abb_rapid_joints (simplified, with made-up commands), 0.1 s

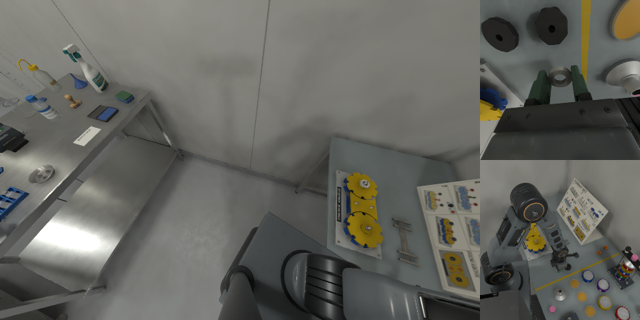R joints 73 27 139 0 15 1, 145 -278 910, 0 0 -100, -97 -26 0, 37. Torso joints 588. Base. Camera -4 204 1600, 43 28 -86, 55 -84 0
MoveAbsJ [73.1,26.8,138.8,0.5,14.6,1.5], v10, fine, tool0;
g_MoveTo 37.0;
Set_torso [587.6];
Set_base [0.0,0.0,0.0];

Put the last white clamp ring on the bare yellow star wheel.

MoveAbsJ [66.3,19.7,140.6,0.5,20.1,8.3], v300, fine, tool0;
g_MoveTo 24.9;
